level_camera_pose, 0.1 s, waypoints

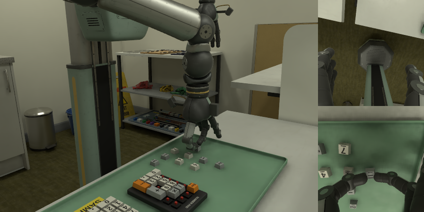R 100 310 676, 2 100 2, 58 -3 82, 10, tips 0 -15 129, 23 95 136, 0 12 130, -23 96 135. L 178 52 1041, 0 100 0, -53 0 -85, 126, tips 0 76 145, 23 -74 147, 0 -74 147, -23 -74 147. Base. Camera 327, 0 27 96, 100 2 0
R525577419502600502558497582010t500500500i500500500m500500500r500500500 L544513510500600500447500415126t500500500i500500500m500500500r500500500 B500500500

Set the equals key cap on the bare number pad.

R523571409502600502558497581000t500504498i500497502m500496498r500495504
